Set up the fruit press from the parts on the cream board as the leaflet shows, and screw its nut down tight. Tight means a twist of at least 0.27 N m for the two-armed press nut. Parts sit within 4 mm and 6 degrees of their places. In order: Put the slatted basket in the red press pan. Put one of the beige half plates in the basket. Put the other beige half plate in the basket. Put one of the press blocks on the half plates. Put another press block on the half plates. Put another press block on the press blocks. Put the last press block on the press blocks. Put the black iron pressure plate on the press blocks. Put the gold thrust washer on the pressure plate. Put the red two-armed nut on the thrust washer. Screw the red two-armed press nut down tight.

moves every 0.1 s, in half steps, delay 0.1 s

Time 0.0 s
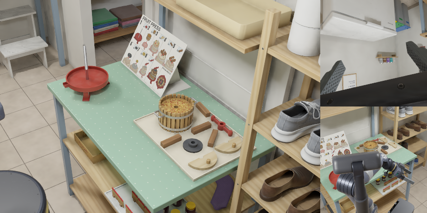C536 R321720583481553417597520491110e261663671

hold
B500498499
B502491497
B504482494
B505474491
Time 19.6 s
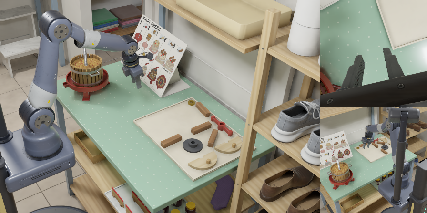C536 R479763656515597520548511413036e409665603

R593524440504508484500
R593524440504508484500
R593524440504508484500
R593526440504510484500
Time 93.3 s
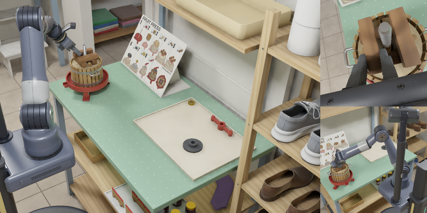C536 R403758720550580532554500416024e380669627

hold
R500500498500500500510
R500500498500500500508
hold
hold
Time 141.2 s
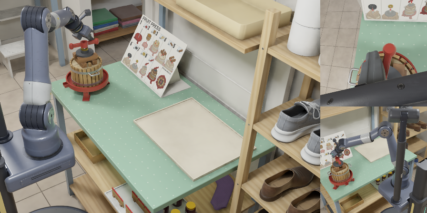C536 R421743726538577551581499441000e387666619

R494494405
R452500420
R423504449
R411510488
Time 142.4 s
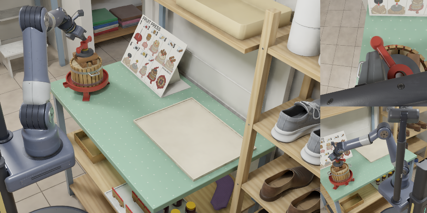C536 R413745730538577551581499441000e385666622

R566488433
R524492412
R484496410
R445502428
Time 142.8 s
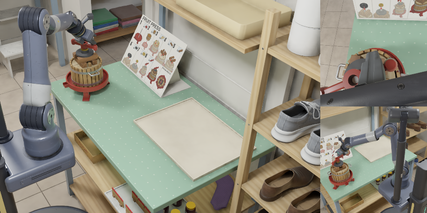C536 R423743715538577551581500441000e387663611

R420506455
R410510496
R418510537
R444510570
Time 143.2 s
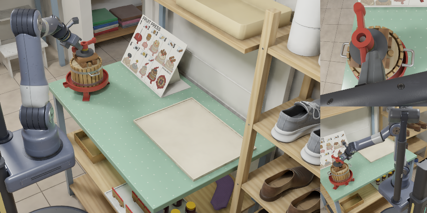C536 R406745709539577551581499441000e383661602

R476508588
R511504584
R535500568
R540498540
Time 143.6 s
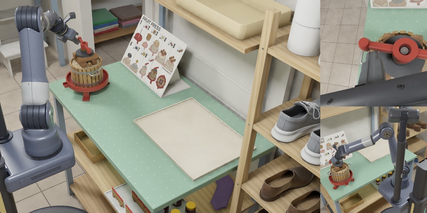C536 R403746727539577551580499441000e382665618

R534496518
R520496504
hold
R500496502
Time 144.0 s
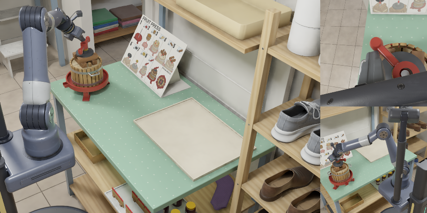C536 R409746731538577550580499441000e384667623

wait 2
R504496504
R507496507
R509496507
R509496509
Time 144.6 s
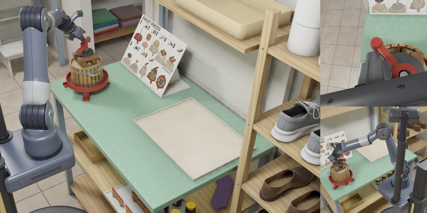C536 R409746731538578550580499440000e384667624

R511496511
R502500500500500500500
hold
hold
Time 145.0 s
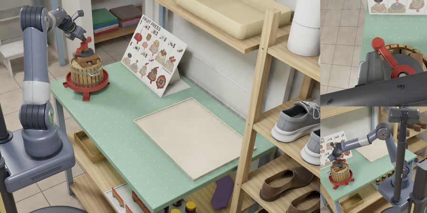C536 R410746731538578549580499440000e385667624

hold
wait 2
R506500497
R513500493
R517500492
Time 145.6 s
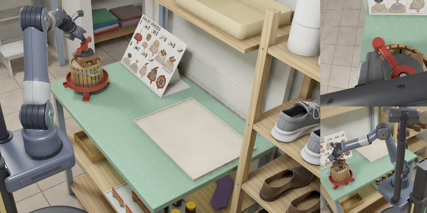C536 R410747731538578550580499440000e385667624

R517500490
hold
R507498495
hold
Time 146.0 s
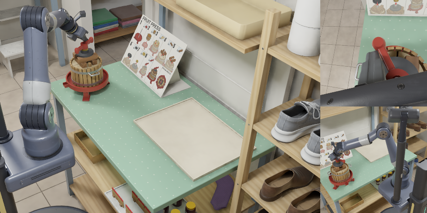C536 R412747730538578550580499441000e385667623

hold
R506498497
R510498497
R512498497
R514498498
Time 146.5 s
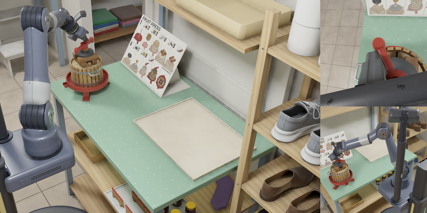C536 R413747730538578550580499441000e386667623

hold
hold
hold
hold
R510498499
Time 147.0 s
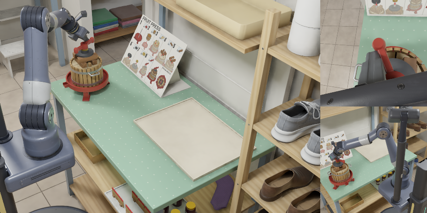C536 R414747730538578550580499441000e386667623

R512498499
R514496500
R516496500
hold
hold
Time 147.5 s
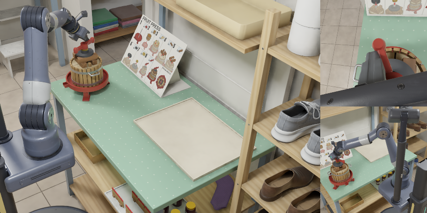C536 R414747730537579549580499441000e386667623

R504486504
R497476508
R494458503
R493448487
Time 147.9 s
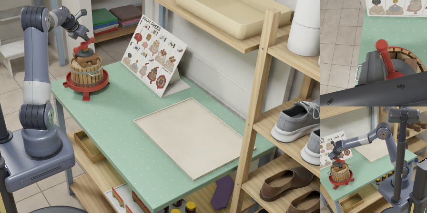C536 R413744731538578549580499440000e386667623

R488448462
R484450442
R482458420
R484470406
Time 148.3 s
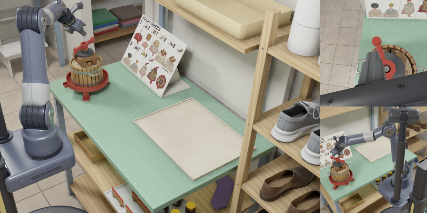C536 R411733722538578550580499440000e385663613

R487482400
R487490396500500500540
R487496396500500500540
R487498398498500500540
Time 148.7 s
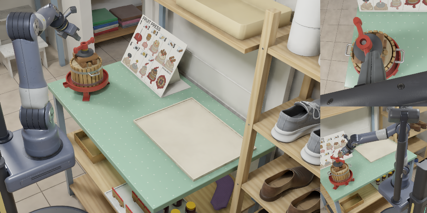C536 R407729700538577551580499441004e383659592

R487500400498500502540
R488502406498502502540
R492502425500502500540
R494502447500500500535
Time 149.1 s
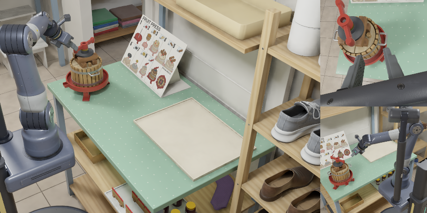C536 R405729679538578550580499440040e383660570

R497502474
R501502492
hold
hold
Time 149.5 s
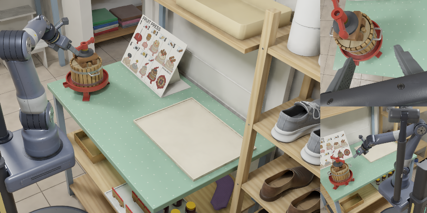C536 R404730674538578550580499440070e383662562

hold
hold
hold
hold
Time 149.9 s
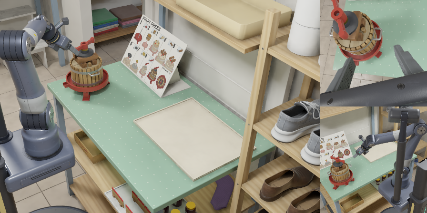C536 R404730674538578550580499440070e383662563

hold
hold
hold
hold
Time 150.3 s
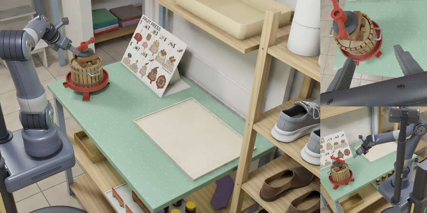C536 R404730674538578550580499440070e383662563

done
